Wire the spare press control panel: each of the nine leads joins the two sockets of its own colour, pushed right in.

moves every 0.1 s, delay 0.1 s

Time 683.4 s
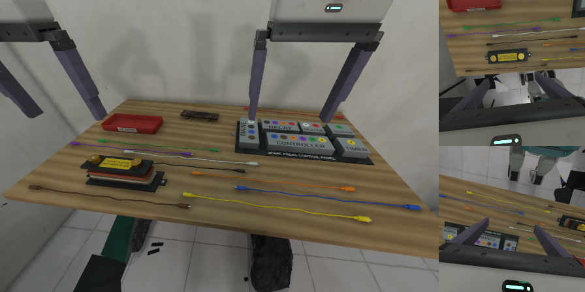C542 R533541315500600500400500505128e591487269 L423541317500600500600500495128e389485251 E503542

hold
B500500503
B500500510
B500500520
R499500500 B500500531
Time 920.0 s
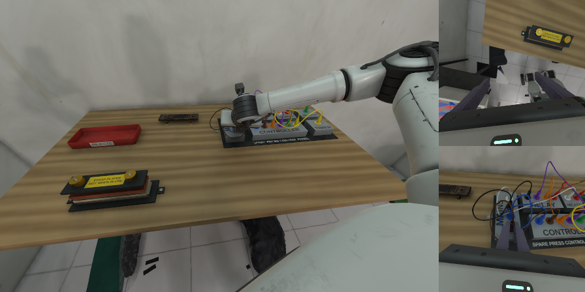C542 R518596387502570571600501495012e585522323 L388541263500600500588500548128e394485189 E471542

R502512499
R502514499
R503516499497500500500
R503516498496500500500
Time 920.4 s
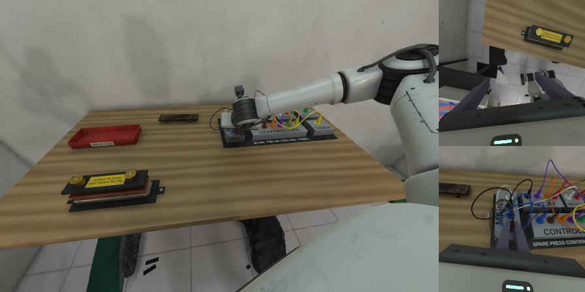C542 R518598387502570571600501496012e585523323 L388541263500600500588500548128e394485190 E471542

R504518498495500499500
hold
hold
hold
R502509499497500500500
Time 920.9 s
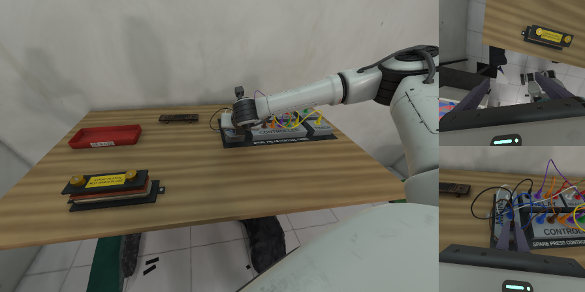C542 R518598387502570571600501496012e585524324 L388541263500600500588500548128e394485190 E471542

R500502500500500500510
R500500501
hold
hold
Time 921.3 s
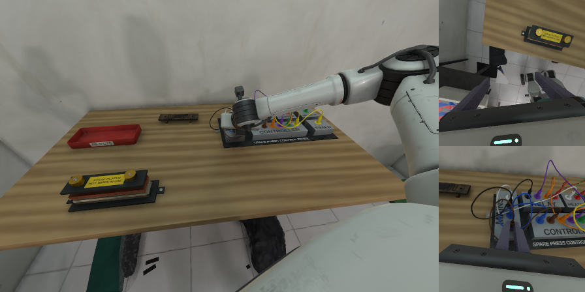C542 R518597386502570572600501496012e585524323 L388541263500600500588500548128e394485189 E471542

hold
hold
R500498499
R500489495
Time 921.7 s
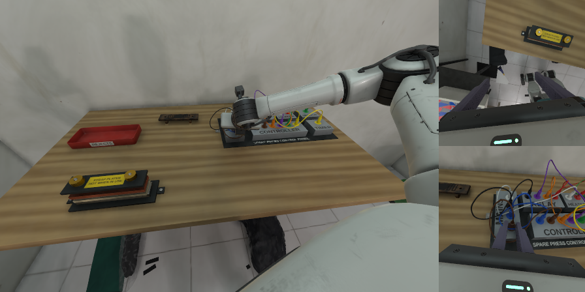C542 R518597387502570571600501496022e585524323 L388541263500600500588500548128e394485189 E471542

R499479489500500500504
R499467483
R499460480500499500500
R500463481500494500500
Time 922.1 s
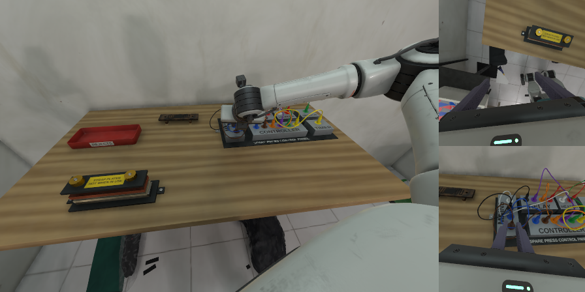C542 R518586381502570572600501496026e588521321 L388541263500600500588500548128e394485189 E471542

R500469484500489500540
R502473487500485500540
R505475489500483499540
R510477491499482499524
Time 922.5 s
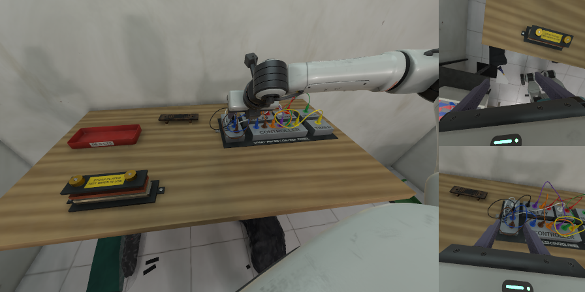C542 R519572374489570571599501515066e598519315 L388541263500600500588500548128e394485189 E471542

R515479493499482500500
R521483497500482500500
R525488500500482499500
R526493502500482499500
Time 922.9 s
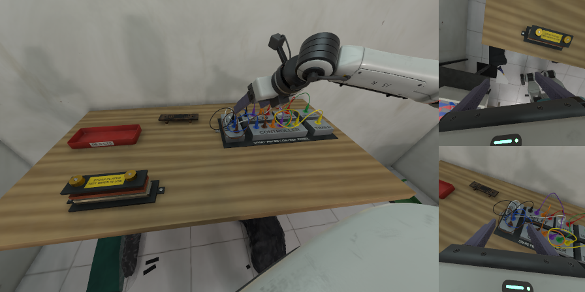C542 R526564372470570565591501541090e614528303 L388541263500600500588500548128e394485189 E471542

R526499502500483500500
R524506502500488500500
R520511502500493499500
R512509501
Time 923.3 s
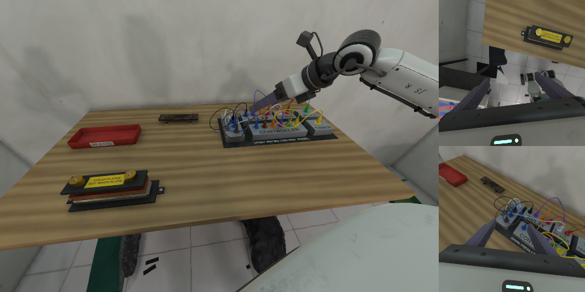C542 R537564372457570557580501560090e622539292 L388541263500600500588500548128e393485189 E471542

hold
hold
hold
hold
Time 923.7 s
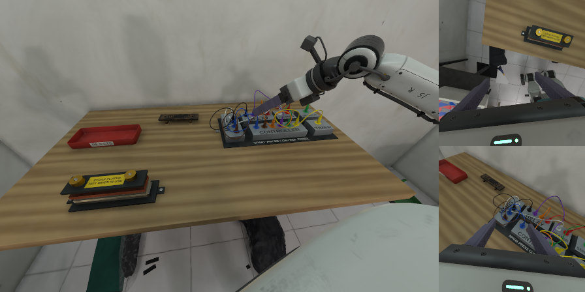C542 R539566373457571556579500561090e624541289 L388541263500600500588500548128e394485189 E471542

hold
hold
hold
hold
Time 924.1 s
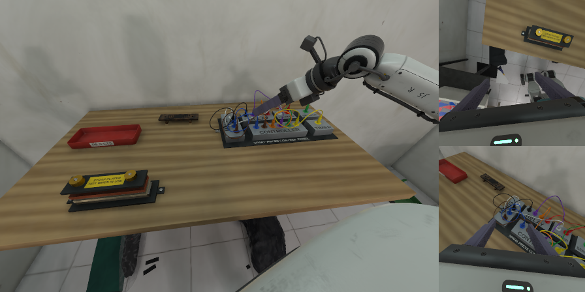C542 R539566373457571556579500561090e624541290 L388541263500600500588500548128e394485189 E471542

hold
hold
hold
hold
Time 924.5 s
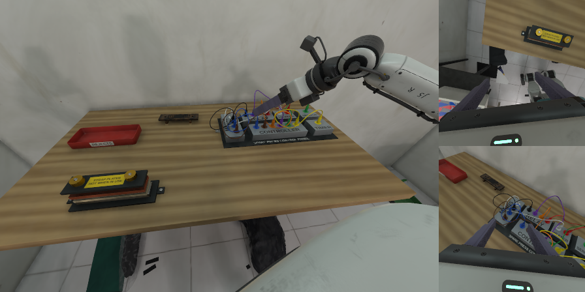C542 R539566373457571556579500561090e624541290 L388541263500600500588500548128e394485189 E471542

done
